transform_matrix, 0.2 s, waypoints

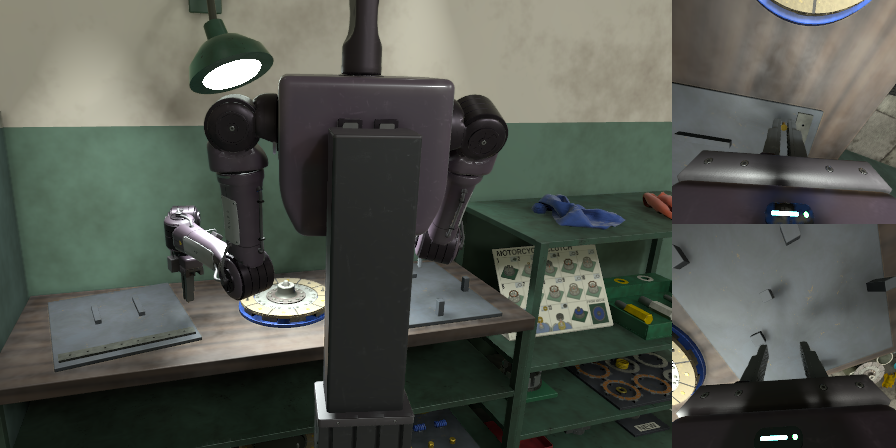R 537 -235 127, 0 0 -100, -14 -99 0, 45. L 401 385 92, 0 0 -100, -87 -50 0, 8. Base. Camera -927 139 689, 95 -10 -29, -9 -100 3
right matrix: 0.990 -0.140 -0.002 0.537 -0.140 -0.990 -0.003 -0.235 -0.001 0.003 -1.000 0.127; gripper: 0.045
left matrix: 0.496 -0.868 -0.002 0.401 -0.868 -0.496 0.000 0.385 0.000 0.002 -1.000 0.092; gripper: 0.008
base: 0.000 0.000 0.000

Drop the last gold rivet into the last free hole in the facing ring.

left matrix: 0.488 -0.873 -0.002 0.430 -0.873 -0.488 -0.001 0.339 0.000 0.002 -1.000 0.095; gripper: 0.000
